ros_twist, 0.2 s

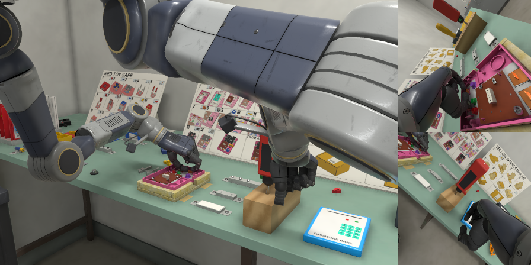R 339 -299 116, 0 0 -100, 99 17 0, 4, tips 18 33 106, 18 61 108, 6 44 74, -10 40 66, -21 39 59. L 547 69 30, 40 -18 -90, -13 96 -24, 1, tips 18 -34 106, 18 -57 108, 6 -43 67, -10 -41 60, -21 -40 54. Base. Camera -266 -518 428, 79 55 -27, 56 -83 -1

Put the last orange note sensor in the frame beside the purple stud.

right_twist: {linear: {x: 0.000, y: 0.000, z: 0.000}, angular: {x: 0.00, y: 0.00, z: 0.00}}
right_gripper: {position: 0.004}
right_thumb: {thumb_x: 0.000, thumb_y: 0.000, thumb_z: 0.000}
right_index: {index_x: 0.000, index_y: 0.000, index_z: 0.000}
right_middle: {middle_x: 0.000, middle_y: 0.000, middle_z: 0.000}
right_ring: {ring_x: 0.000, ring_y: 0.000, ring_z: 0.000}
right_little: {little_x: 0.000, little_y: 0.000, little_z: 0.000}
left_twist: {linear: {x: 0.003, y: -0.002, z: 0.001}, angular: {x: 0.03, y: 0.00, z: 0.00}}
left_gripper: {position: 0.000}
left_thumb: {thumb_x: 0.000, thumb_y: 0.000, thumb_z: 0.000}
left_index: {index_x: 0.000, index_y: 0.000, index_z: 0.000}
left_middle: {middle_x: 0.000, middle_y: 0.000, middle_z: 0.000}
left_ring: {ring_x: 0.000, ring_y: 0.000, ring_z: 0.000}
left_little: {little_x: 0.000, little_y: 0.000, little_z: 0.000}
cmd_vel: {linear: {x: 0.000, y: 0.000}, angular: {z: 0.00}}
